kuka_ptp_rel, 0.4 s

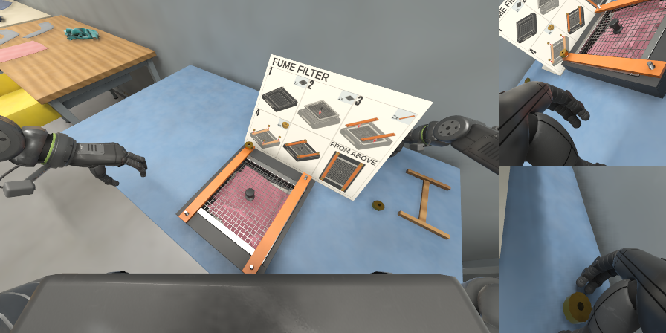R joints 74 78 -88 79 104 -41 -23, 532 -493 14, 0 0 -100, 96 27 0, 49, tips 13 8 104, 20 70 105, 6 70 105, -8 34 56, -18 33 50. L joints 112 102 -104 133 110 -66 -31, 339 300 133, 0 0 -100, -50 86 0, 49, tips 13 -8 105, 20 -70 105, 5 -70 105, -8 -34 55, -18 -33 50. Torso joints 677. Base. Head 0 55. Camera 124 0 486, 57 0 -82, 0 -100 0

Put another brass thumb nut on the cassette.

R: GRIP(21.7)
R: SET_thumb({thumb_x 0.0, thumb_y 13.9, thumb_z 0.1})
R: SET_index({index_x 0.0, index_y -15.4, index_z 0.1})
R: SET_middle({middle_x 0.0, middle_y -15.0, middle_z 0.0})
